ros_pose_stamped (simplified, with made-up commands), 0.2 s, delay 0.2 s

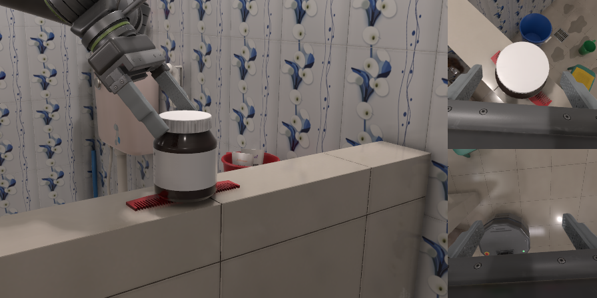R 641 -233 1019, 0 0 -100, 0 -100 0, 110. L 426 490 1109, 49 42 -76, 65 -76 0, 110. Camera 1009 156 1244, -79 56 -26, 58 82 1
right_pose: {position: {x: 0.6408, y: -0.2334, z: 1.0191}, orientation: {x: 1.000, y: 0.000, z: -0.001, w: 0.001}}
right_gripper: {position: 0.1100}
left_pose: {position: {x: 0.4256, y: 0.4902, z: 1.1094}, orientation: {x: -0.882, y: -0.324, z: -0.322, w: 0.120}}
left_gripper: {position: 0.1100}

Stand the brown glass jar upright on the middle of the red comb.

right_pose: {position: {x: 0.6407, y: -0.2341, z: 1.0190}, orientation: {x: 1.000, y: 0.000, z: -0.001, w: 0.001}}
left_pose: {position: {x: 0.4453, y: 0.4983, z: 1.1792}, orientation: {x: -0.882, y: -0.323, z: -0.323, w: 0.118}}
